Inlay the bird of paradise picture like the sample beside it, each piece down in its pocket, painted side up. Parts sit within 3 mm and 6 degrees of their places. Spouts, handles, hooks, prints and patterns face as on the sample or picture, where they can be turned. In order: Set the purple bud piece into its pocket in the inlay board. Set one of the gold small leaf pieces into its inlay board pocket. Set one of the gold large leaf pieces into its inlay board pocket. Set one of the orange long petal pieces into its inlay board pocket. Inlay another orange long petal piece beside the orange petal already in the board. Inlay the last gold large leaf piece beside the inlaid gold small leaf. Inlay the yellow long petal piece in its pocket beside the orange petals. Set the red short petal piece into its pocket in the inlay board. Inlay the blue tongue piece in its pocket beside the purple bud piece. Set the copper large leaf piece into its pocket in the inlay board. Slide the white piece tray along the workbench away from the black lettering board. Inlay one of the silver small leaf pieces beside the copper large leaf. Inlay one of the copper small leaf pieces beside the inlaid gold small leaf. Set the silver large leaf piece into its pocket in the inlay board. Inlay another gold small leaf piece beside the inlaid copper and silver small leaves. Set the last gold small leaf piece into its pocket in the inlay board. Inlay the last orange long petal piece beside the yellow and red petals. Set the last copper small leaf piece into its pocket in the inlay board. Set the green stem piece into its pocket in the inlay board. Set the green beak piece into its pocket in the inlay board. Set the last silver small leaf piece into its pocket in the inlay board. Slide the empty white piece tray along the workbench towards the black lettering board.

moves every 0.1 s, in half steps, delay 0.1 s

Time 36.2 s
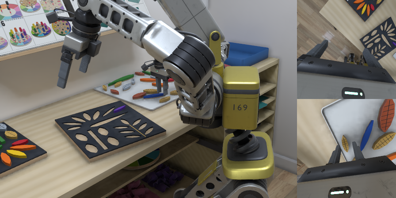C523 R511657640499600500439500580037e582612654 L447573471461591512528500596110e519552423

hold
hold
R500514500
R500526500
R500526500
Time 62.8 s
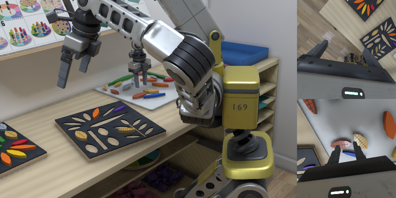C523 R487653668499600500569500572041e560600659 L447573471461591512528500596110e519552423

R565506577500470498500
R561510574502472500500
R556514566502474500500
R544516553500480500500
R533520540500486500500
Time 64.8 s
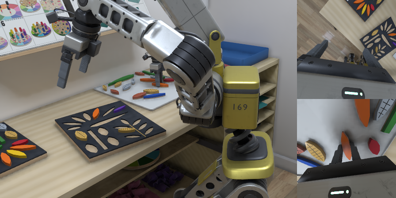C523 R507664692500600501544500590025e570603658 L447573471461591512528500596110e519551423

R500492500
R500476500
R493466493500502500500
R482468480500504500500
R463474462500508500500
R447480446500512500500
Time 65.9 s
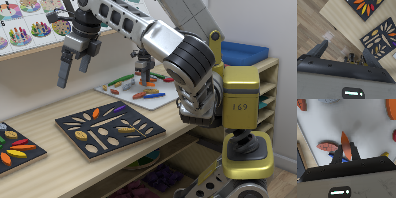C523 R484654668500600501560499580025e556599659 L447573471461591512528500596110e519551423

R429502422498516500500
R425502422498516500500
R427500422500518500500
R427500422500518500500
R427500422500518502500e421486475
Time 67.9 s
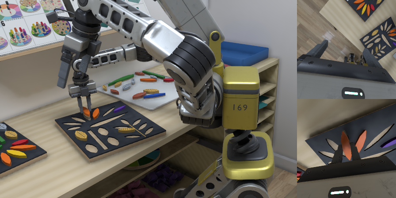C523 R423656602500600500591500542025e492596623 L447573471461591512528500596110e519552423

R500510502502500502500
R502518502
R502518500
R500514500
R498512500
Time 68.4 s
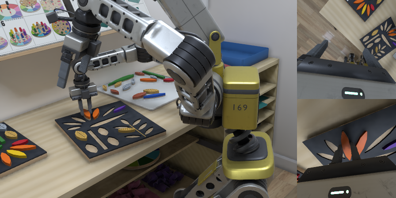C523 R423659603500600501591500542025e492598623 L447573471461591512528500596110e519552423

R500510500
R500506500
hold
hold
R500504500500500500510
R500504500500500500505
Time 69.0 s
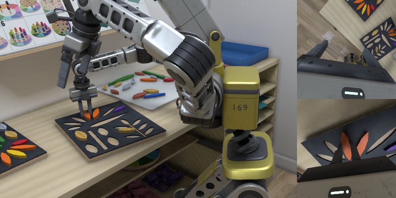C523 R423660603500600501591500542024e492599623 L447573471461591512528500596110e519552423

hold
hold
R500498500
R500482500
R502464504
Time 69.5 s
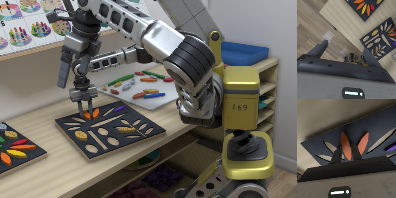C523 R423658603500600501591500542029e492598623 L447573471461591512528500596110e519552423

R514460513500496500500
R527466525500490500522
R547474543500484500500e545476555
R561480557500480500500
R572490566500476498500
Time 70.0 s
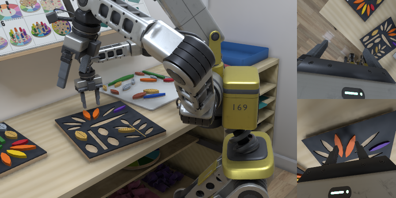C523 R435651613499600501584500554051e502592635 L447573471461591512528500596110e519551423

R577498572500472498500
R577500574500472500500
R579500573500472500500
R579500573500472498500
R577500572500472498500
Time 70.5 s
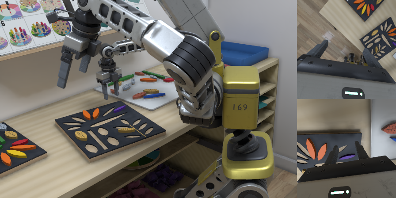C523 R454651631499600501569500572051e524594651 L447573471461591512528500596110e519551423

R577498572500474498500
R579498573500474498500
R579500573500472500500
R579502573500472500500
R579506573500472498500
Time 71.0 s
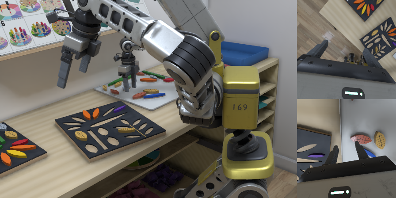C523 R476651652499600500548500588051e548597658 L447573471461591512528500596110e519551423

R577510572500472498500
R572516566500474500500
R563522559500478500500
R547530545502484498500
R531532529502488498500
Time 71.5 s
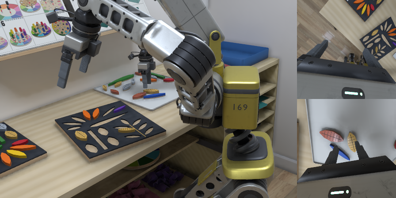C523 R493656668500600500528500596051e565602659 L447573471461591512528500596110e519551423

R516520514
hold
hold
hold
R498514500
R498526500
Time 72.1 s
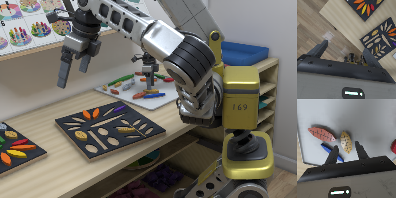C523 R495658670500600500526500597051e566602658 L447573471461591512528500596110e519551423

R500526500
R500520500
R500510500
R500504500
hold
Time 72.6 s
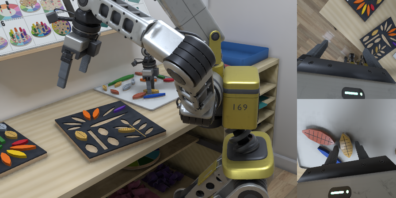C523 R495664670500600500526500597051e566602658 L447573471461591512528500596110e519551423

R500500500500500500474
hold
hold
hold
R500488500
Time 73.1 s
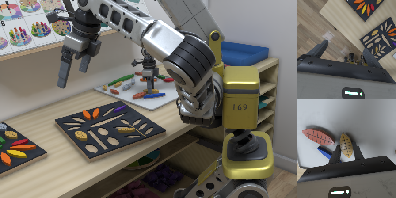C523 R495664670501600500526500597035e566602658 L447573471461591512528500596110e519551423

R500468500
R497458490500502500500
R493460473500506500500
R486468451500508500500
R478476430500512500500
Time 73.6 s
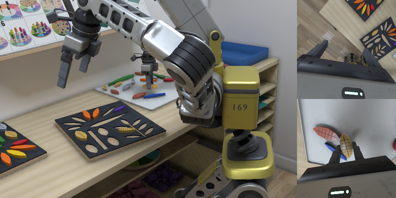C523 R493654662500600501530499595035e566602658 L447573471461591512528500596110e519551423

R474484412498516500500
R471492403498518500500
R470498399500518500500e456484503 Le502500500
R470500397500518500500e446480500
R468498399498520500500e443478498
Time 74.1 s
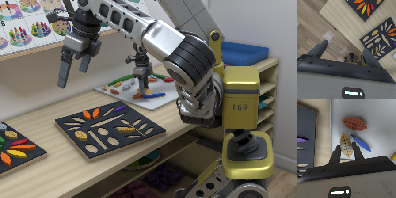C523 R485652635500600501546499589035e555598659 L447573471461591512528500596110e519551423

R470502399498520500500e431486494
R470500399500520500500e426484490
R470500399500520500500
R468500399498518500500
R470502397498518500500
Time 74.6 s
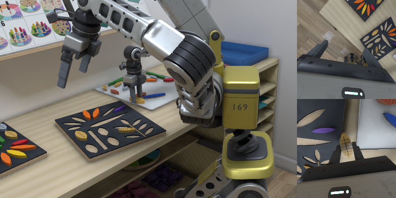C523 R477653608500600500561499579035e534594655 L447573471461591512528500596110e519551423

R470500397498520500500
R470498399500520500500e410480452
R470500399500518500500e413480446
R468500399500518502500
R468500399498520502500
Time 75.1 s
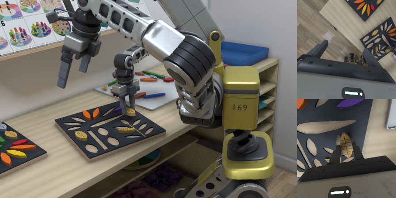C523 R469652580500600501574499567035e510590642 L447572471461591512528500596110e519551423

R470500399498520500500
R470500399498518500500
R470502399500518500500
R471506403500518500500
R474510410500516502500
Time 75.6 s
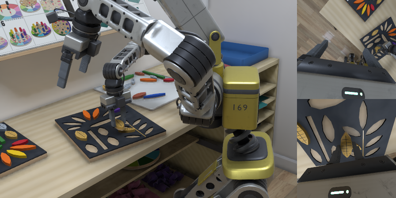C523 R461653552501600501585499553035e491589620 L447573471461591512528500596110e519551423

R478512428498514502500
R484514449498510500500
R491510471
R497506488500502500500
hold
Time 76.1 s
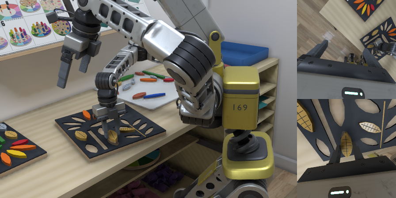C523 R458656543500600500588500548035e486591608 L447573471461591512528500596110e519551423

hold
hold
R500498500498490500500
R500498500498480500500
R502498500498476500500
R502498500498478500500
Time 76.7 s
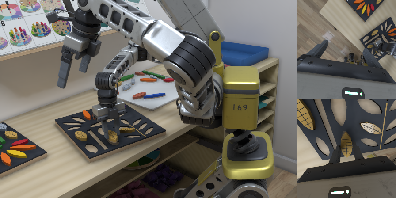C523 R458656543500600499583500556035e486592609 L447573471461591512528500596110e519551423

hold
R500500500500496498500
hold
R500500500500500500500
hold
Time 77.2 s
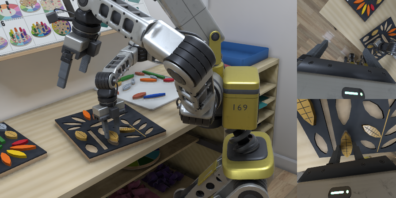C523 R458656543501600498578500562035e486592609 L447573471461591512528500596110e519551423

R500508500
R500516500
R500516500
R500514500
R500512500
R500512500e500496498
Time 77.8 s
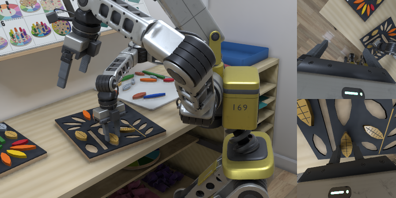C523 R458659543501600498578500562035e486594609 L447573471461591512528500596110e519551423

Re500496498
hold
hold
hold
R500500500
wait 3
R500500500500500500510
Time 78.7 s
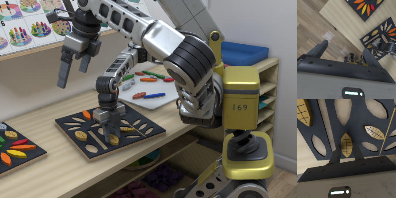C523 R458660543501600498578500562035e486593609 L447573471461591512528500596110e519551423

R500500500500500500508
hold
hold
R500496500
R500486500
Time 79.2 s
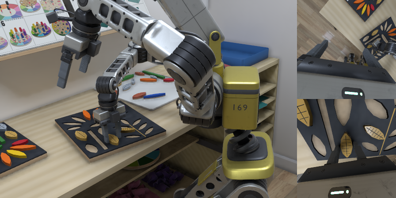C523 R458660543501600499578500562043e486593609 L447573471461591512528500596110e519551423

R501478508
R505476526
R511478547500502502497
R518482570502504502500
R522488588
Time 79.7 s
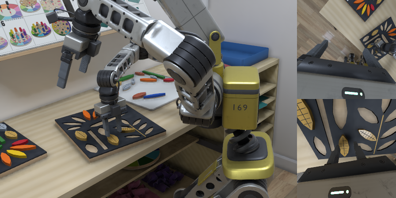C523 R460654552500600499579501561040e491590618 L447573471461591512528500596110e519551423

R526496600504504502500
R530500605504504502500
R534500607504504502500
R536500605504504502500
R538500604504504502500
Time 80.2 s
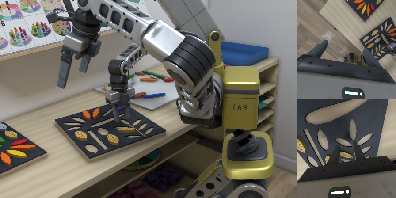C523 R469653580498600502581501558040e508590640 L447573471461591512528500596110e519551423

R540500604504504502500e590502564
R542500602504504502500
R544500602504504502500
R546500601504506502500
R548500599
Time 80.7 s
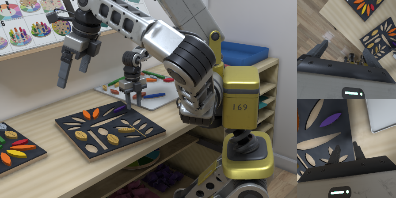C523 R479653606496600505583501555040e535593655 L447573471461591512528500596110e519551423

R551500597504504500500
R553500597504504502500
R555500596504506502500
R557500596504506502500
R561500594504504502500
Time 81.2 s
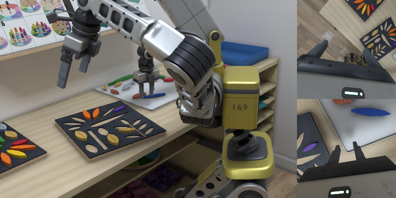C523 R495653635494600508586501551040e565601659 L447573471461591512528500596110e519551423

R563500591504504502500
R565500589504504502500e583536472
R567500589504504502500
R568500587504504502500
R570502587504504500500
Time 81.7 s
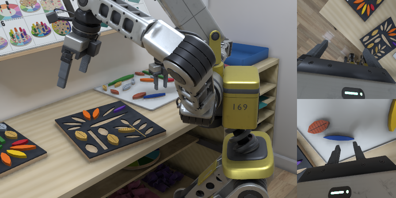C523 R513653660493599511588501548040e588610651 L447573471461591512528500596110e519551423

R572504584504504500500
R571508578504504502500e550522466
R567512571504504502500e543520469
R557514560504504502500e528514477
R543518545
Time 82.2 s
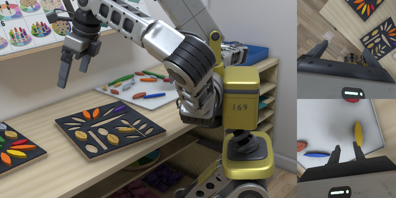C523 R530655678492599514589501545040e601615643 L447572471461591512528500596110e519551423

R527518527502502500500
R512510513
hold
hold
hold
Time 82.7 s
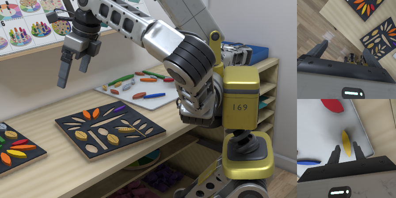C523 R535658684492599515590500544040e602615642 L447573471461591512528500596110e519551423

hold
R500514498
R500526500
R500526500
R500520500
hold
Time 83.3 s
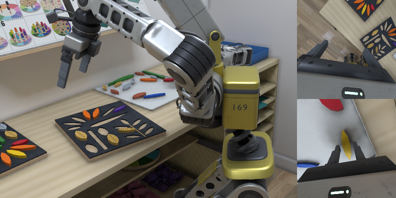C523 R535662684492599515590500544040e603615641 L447573471461591512528500596110e519551423

hold
hold
R500500500500500500475
hold
hold
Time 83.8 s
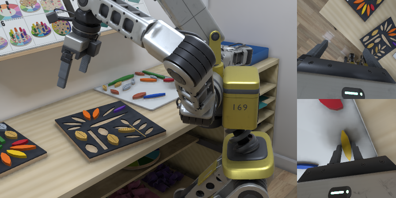C523 R535663684492599515590500544025e603615641 L447573471461591512528500596110e519551423

hold
R498492500
R498476500
R491466493e494502505
R478468482500498500500e489502509
R458474471500496500500e476496519
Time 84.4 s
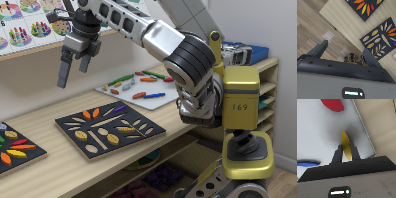C523 R534658683492598516590500544024e601615642 L447573471461591512528500596110e519551423

R439482457500494500500
R423488444500492500500
R416494437500490500500
R412498436500490500500
R412500436500490500500
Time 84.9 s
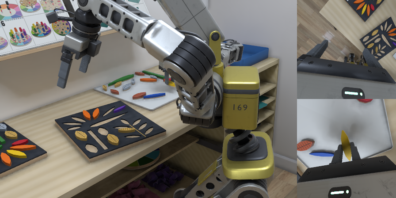C523 R515654669491598515586500550024e588609651 L447573471461591512528500596110e519551423

R412500436498492500500
R412500436498492500500
R410500436500490502500
R412500436500490502500
R412500436500490500500
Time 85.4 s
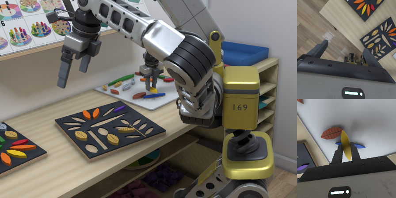C523 R491655651490598515582500557024e564601659 L447573471461591512528500596110e519551423

R410498436500490500500e393468500
R410500436500492502500e396464492
R412498438500492502500
R412498436498490500500
R412500436498490500500
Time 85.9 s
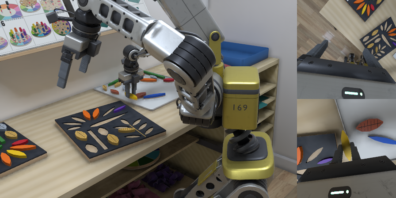C523 R464654632489599513576500565024e535593655 L447572471461591512528500596110e519551423

R412500436500490502500
R412500436500490502500
R412500436500492502500
R412500436500492500500
R412498436500490500500
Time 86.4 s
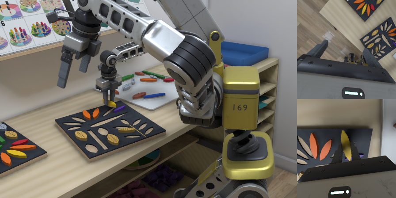C523 R442655616488598512571500570024e509592642 L447573471461591512528500596110e519551423

R412500436500490502500
R416502439500490502500
R423502444500492502500
R436502455500494502500
R454502469500496502500
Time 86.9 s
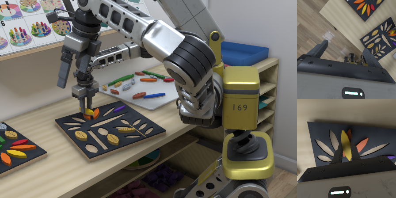C523 R420655599487599511565500576024e492595621 L447573471461591512528500596110e519551423

R474504483500496500500
R489502495500498500500
R498500500
hold
hold
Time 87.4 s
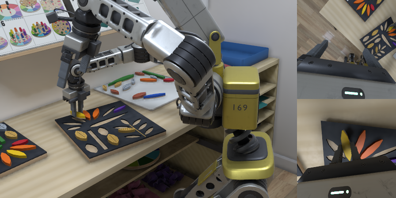C523 R415656596487598511563500577024e489596617 L447573471461591512528500596110e519551423

R500508502
R500516502500502500500
R500518502
R500514500
R500512500
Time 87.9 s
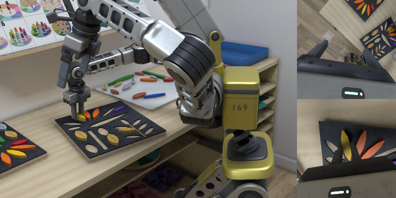C523 R415659596487599511564500577024e489597617 L447573471461591512528500596110e519551423

R500510500
R500506500
R500502500
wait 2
R500502500500500500510
R500502500500500500505
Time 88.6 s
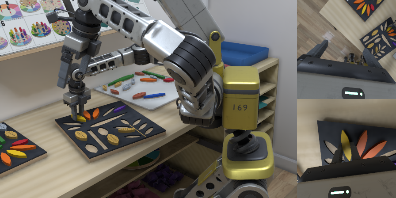C523 R415660596487598511564500577034e489598617 L447573471461591512528500596110e519551423

hold
hold
R500490500
R500472500
R507462507
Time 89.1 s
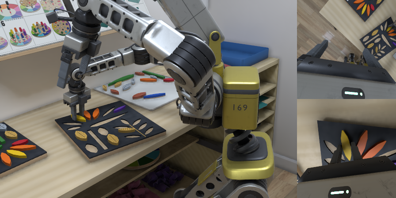C523 R415658596487598511564500577029e489597617 L447573471461591512528500596110e519551423

R518464520500496500500
R534472536500494500514e532474549
R548478553500492500500
R560488566500492500500
R567496573500490500500
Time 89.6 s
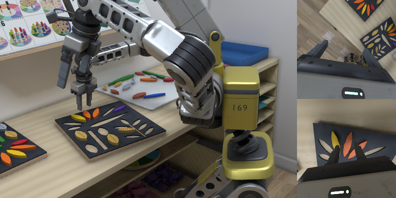C523 R426651607486598511560500580043e499591631 L447573471461591512528500596110e519552423

R571498574500488500500
R571500576500488498500
R571500576500490498500
R571500576500490500500
R571500576500490500500
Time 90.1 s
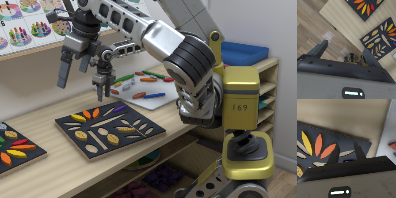C523 R447650630484598509550501587043e521592649 L447573471461591512528500596110e519552423

R571500576500490498500
R571500576502490498500
R571500576502488500500e583506525
R571500576500488500500
R571500574500490500500
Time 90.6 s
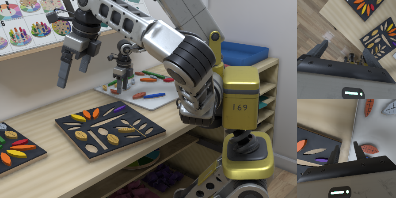C523 R464650649483598507541500591043e545595658 L447573471461591512528500596110e519551423

R571502574500490498500
R569500577500490498500
R571500576500490500500
R571500576500490500500
R571500576500488500500
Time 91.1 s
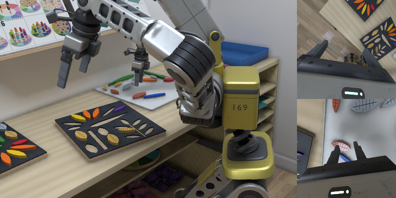C523 R484650670483598505532500595043e565601659 L447573471461591512528500596110e519551423

R571500576500488500500
R571500576502490498500
R571500576502490498500
R571504576500488500500
R571508576500488500500
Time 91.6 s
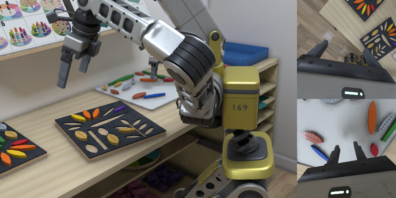C523 R503651691483598504522500598043e577604656 L447573471461591512528500596110e519551423

R567512573502490500500e517512492
R560518566502490500500e510510497
R550524553500492500500e506506497
R537530538500494500500
R523524524
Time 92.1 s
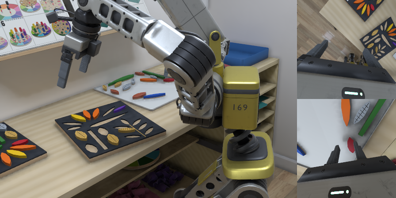C523 R518656707482598502514501599043e580606655 L447573471461591512528500596110e519551423

R509512511
hold
hold
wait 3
R498500498
hold
